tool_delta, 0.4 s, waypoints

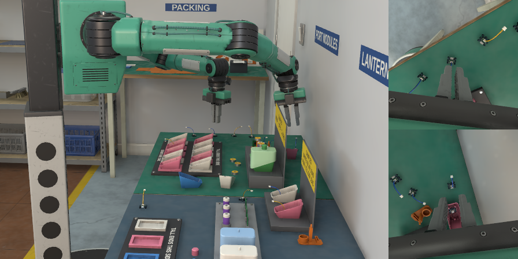R 366 477 1823, 18 98 -4, 96 -19 -21, 20. L 92 513 1992, 0 100 0, 73 0 -68, 7. Base. Camera 1382, 0 27 96, 100 -1 0

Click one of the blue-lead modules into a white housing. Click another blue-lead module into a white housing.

R499494533499500500500 L500500500500500500502 B500500500
